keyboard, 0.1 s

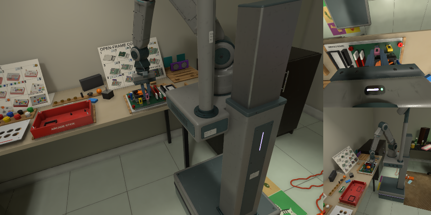R -130 460 899, 0 100 0, -94 0 -33, 16. Base. Camera 544, -6 52 85, 99 11 0

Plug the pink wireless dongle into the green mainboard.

> f2 x16
